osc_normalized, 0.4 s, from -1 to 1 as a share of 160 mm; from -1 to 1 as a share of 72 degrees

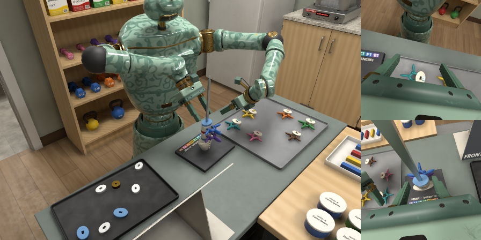R 534 10 926, 63 27 -73, 40 -92 0, 56. L 431 211 847, -65 -22 -73, -32 95 0, 102. Base. Camera 1271 -403 1503, -75 32 -58, 40 92 -1

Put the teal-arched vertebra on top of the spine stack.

[-0.013, -0.382, 0.051, -0.012, 0.023, 0.074, 0.07, 0.000, 0.000, 0.000, 0.000, 0.000, 0.000, -0.86, 0.000, 0.000, 0.000]
